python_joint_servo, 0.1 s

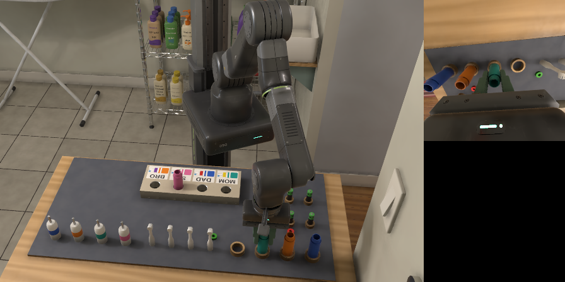R joints 7 51 71 0 59 18, 631 -134 69, 0 1 -100, -43 -90 -1, 26. Torso joints 504. Base. Camera 1273 -495 1026, -72 25 -65, 33 94 0
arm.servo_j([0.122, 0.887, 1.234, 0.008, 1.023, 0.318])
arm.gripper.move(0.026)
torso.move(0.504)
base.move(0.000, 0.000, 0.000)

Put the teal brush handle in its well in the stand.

arm.servo_j([0.123, 0.860, 1.227, 0.008, 1.056, 0.317])
arm.gripper.move(0.000)
